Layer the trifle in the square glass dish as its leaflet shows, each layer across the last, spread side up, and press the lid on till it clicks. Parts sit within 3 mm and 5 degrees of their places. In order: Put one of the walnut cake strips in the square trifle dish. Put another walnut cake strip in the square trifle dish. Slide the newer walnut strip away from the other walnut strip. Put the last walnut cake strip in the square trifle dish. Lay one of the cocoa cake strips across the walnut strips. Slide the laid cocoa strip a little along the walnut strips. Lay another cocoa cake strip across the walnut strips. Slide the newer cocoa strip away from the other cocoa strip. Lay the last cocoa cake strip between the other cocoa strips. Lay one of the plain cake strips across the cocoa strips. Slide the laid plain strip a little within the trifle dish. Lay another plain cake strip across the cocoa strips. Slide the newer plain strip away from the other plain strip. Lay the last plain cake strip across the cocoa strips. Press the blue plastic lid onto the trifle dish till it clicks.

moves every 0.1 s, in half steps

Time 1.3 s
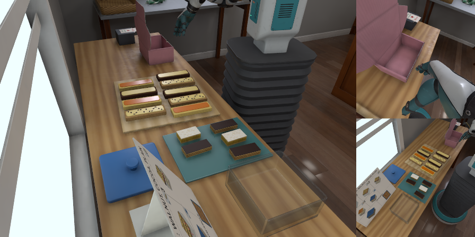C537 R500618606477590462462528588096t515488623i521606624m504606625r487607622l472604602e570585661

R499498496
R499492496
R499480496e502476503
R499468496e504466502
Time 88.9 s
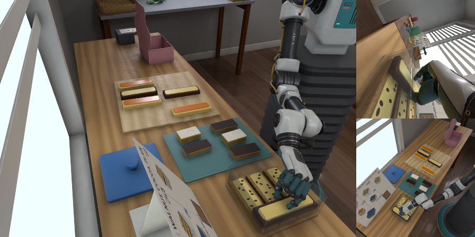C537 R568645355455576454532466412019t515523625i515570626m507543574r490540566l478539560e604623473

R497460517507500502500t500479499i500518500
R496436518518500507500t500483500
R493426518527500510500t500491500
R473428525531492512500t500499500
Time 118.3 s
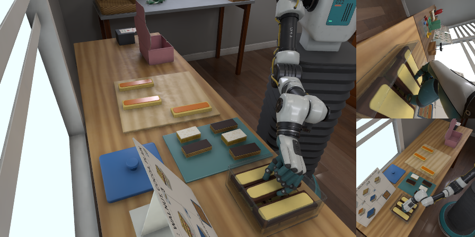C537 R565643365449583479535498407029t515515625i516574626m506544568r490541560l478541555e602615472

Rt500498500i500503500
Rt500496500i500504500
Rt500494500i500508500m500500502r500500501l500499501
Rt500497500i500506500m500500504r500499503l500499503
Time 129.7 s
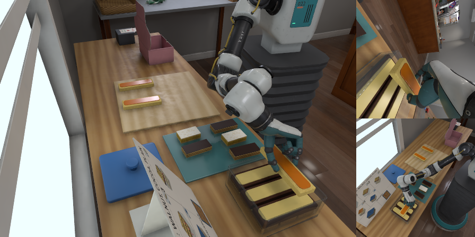C537 R571628369519583447594499534029t515517624i515576626m506544568r490542560l479540555e540611459

hold
hold
hold
hold
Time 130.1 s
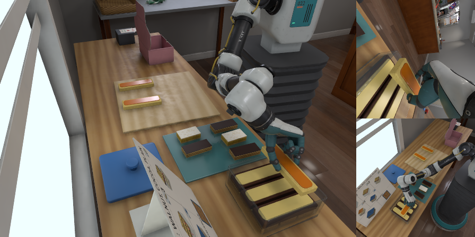C537 R571627370520582447594500534029t515517624i515576626m506544568r490542560l479540555e540611459

hold
hold
hold
hold
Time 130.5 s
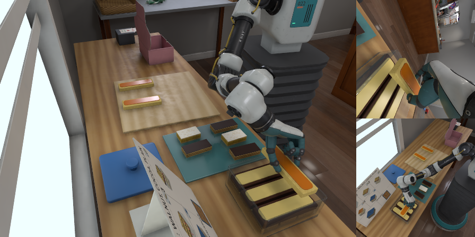C537 R571628369520582447594499534029t515517624i515576626m506544568r490542560l479540555e540611459

hold
hold
R503516500498500501500
R503536498
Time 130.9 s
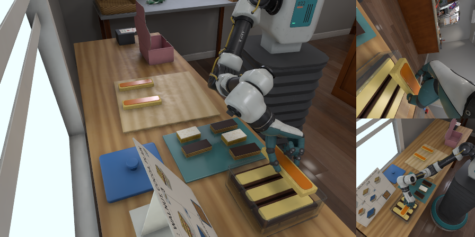C537 R571629369520582447594500534029t515517624i515576626m506544568r490542560l479540555e541611459

R504554499497500500500
R503556500
R502548503
R502530503
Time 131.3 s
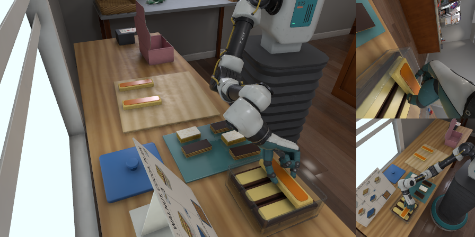C537 R571640369520582446594500534029t515517624i515576626m506544568r490542560l479540555e543614461

R502512503
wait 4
Rt500502500i500498500
Rt500501500i500499500
Rt500498500i500502500
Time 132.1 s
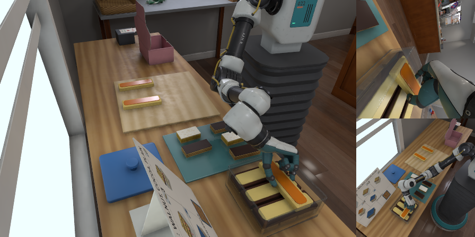C537 R572642369520582446594500534029t515516624i515576626m506544568r490542560l479540555e543615462

Rt500496500i500504500
Rt500493500i500508500m500500502r500500501l500500501
Rm500500504r500499503l500500502
Rt500497500i500503499m500500505r500498503
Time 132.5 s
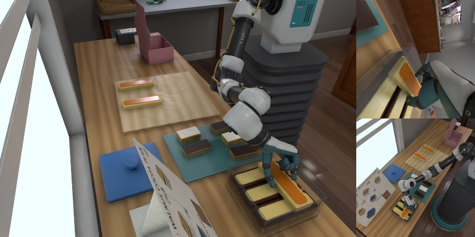C537 R572642369520582446594500534039t515510624i515584626m506544570r490541562l478540556e543615462

Rr500499503l500500502
Rm500500502r500500502
Rr500500502l500500501
R500496503502500499500m500500501l500500501
